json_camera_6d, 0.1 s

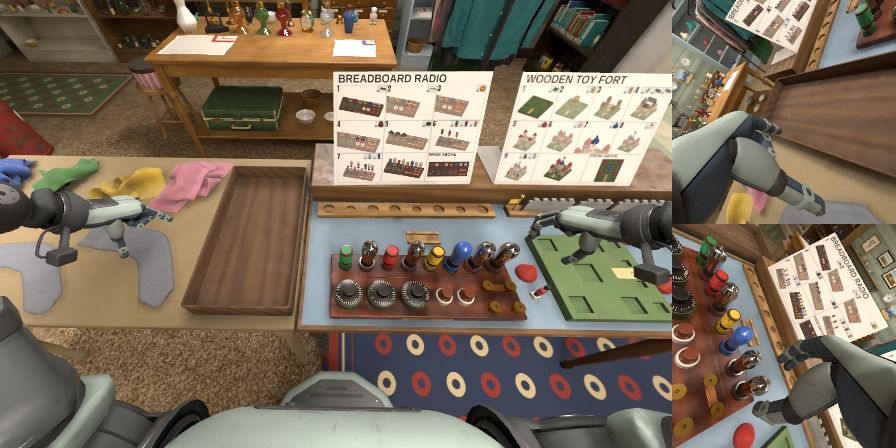R 410 41 486, 0 59 81, -48 -71 52, 52, tips 13 7 104, 20 71 105, 6 72 105, -8 34 55. L -374 22 505, 0 59 81, -52 69 -51, 61, tips 12 11 103, 13 -89 104, 5 -36 62, -9 -34 55. Base. Camera 1397, 1 -59 -80
{"right": {"position": [0.410, 0.041, 0.486], "rotation": [-0.877, 0.387, -0.285, -0.481, -0.707, 0.519], "gripper": 0.052, "thumb": [0.013, 0.007, 0.104], "index": [0.020, 0.071, 0.105], "middle": [0.006, 0.072, 0.105], "ring": [-0.008, 0.034, 0.055]}, "left": {"position": [-0.374, 0.022, 0.505], "rotation": [0.856, 0.419, -0.304, -0.517, 0.689, -0.508], "gripper": 0.061, "thumb": [0.012, 0.011, 0.103], "index": [0.013, -0.089, 0.104], "middle": [0.005, -0.036, 0.062], "ring": [-0.009, -0.034, 0.055]}, "base": [0.000, 0.000, 0.000]}

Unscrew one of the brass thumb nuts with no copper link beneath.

{"right": {"position": [0.407, 0.052, 0.466], "rotation": [-0.764, 0.513, -0.392, -0.646, -0.614, 0.454], "gripper": 0.052, "thumb": [0.013, 0.007, 0.105], "index": [0.020, 0.071, 0.106], "middle": [0.006, 0.072, 0.105], "ring": [-0.008, 0.034, 0.055]}, "left": {"position": [-0.374, 0.022, 0.505], "rotation": [0.856, 0.419, -0.304, -0.517, 0.688, -0.508], "gripper": 0.061, "thumb": [0.012, 0.011, 0.103], "index": [0.013, -0.090, 0.104], "middle": [0.005, -0.036, 0.062], "ring": [-0.009, -0.034, 0.055]}, "base": [0.000, 0.000, 0.000]}
